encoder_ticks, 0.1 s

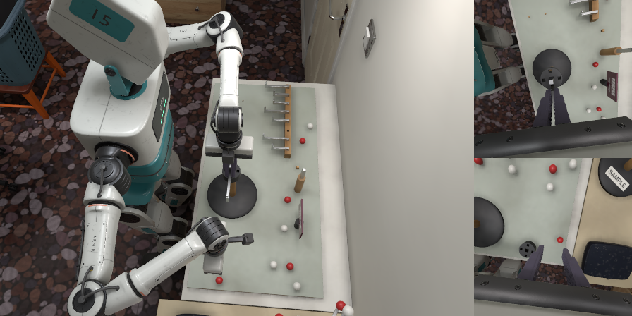R joints 91 87 -85 124 -86 96 -142, 336 -385 158, 0 0 -100, -1 -100 0, 45. L joints 117 -8 -96 81 -62 83 -4, 356 -132 245, 0 -4 -100, 100 -2 0, 7. Torso joints 380. Base. Camera 414 -648 1235, -4 50 -87, 100 6 0
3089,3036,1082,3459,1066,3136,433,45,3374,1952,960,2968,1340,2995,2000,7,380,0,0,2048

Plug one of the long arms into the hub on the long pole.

3089,3036,1082,3459,1066,3136,433,45,3363,1953,950,2980,1329,2980,2005,0,380,0,0,2048
